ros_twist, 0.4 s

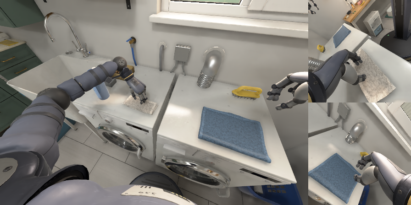R 429 -329 271, 0 0 -100, 100 1 0, 24, tips 15 27 125, 24 66 125, 6 66 125, -10 40 66, -22 39 60. L 525 197 50, -1 -2 -100, 38 92 -2, 39, tips 15 -20 124, 24 -74 126, 6 -74 125, -10 -40 66, -21 -39 59. Base. Head 12 50. Camera 125 16 535, 63 13 -77, 21 -98 0

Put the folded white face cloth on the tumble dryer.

right_twist: {linear: {x: 0.000, y: 0.000, z: 0.000}, angular: {x: 0.00, y: 0.00, z: 0.00}}
right_gripper: {position: 0.024}
right_thumb: {thumb_x: 0.000, thumb_y: 0.000, thumb_z: 0.000}
right_index: {index_x: 0.000, index_y: 0.000, index_z: 0.000}
right_middle: {middle_x: 0.000, middle_y: 0.000, middle_z: 0.000}
right_ring: {ring_x: 0.000, ring_y: 0.000, ring_z: 0.000}
right_little: {little_x: 0.000, little_y: 0.000, little_z: 0.000}
left_twist: {linear: {x: 0.004, y: -0.003, z: -0.075}, angular: {x: 0.00, y: 0.00, z: 0.00}}
left_gripper: {position: 0.060}
left_thumb: {thumb_x: 0.000, thumb_y: 0.003, thumb_z: 0.000}
left_index: {index_x: 0.000, index_y: -0.003, index_z: 0.000}
left_middle: {middle_x: 0.000, middle_y: -0.004, middle_z: 0.000}
left_ring: {ring_x: 0.000, ring_y: 0.000, ring_z: 0.000}
left_little: {little_x: 0.000, little_y: 0.000, little_z: 0.000}
cmd_vel: {linear: {x: 0.000, y: 0.000}, angular: {z: 0.000}}
head: {pan: 0.00, tilt: 0.00}
